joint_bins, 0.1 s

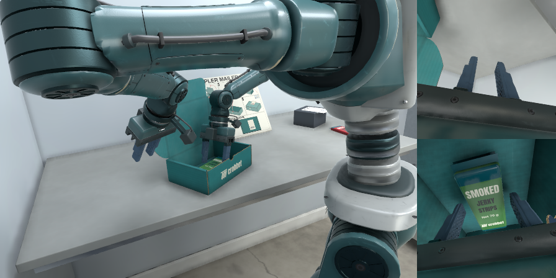R joints 74 33 -102 97 79 -56 -19, 434 -69 39, 2 28 -96, -100 8 0, 74. L joints 95 62 -113 132 43 -62 78, 448 215 174, 58 -7 -81, 11 99 -1, 30. Torso joints 494. Base. Camera -53 646 421, 54 -77 -33, -83 -56 -7

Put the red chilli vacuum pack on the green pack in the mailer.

135 134 132 138 132 121 132 203 128 128 128 128 128 128 128 70 128 128 128 128
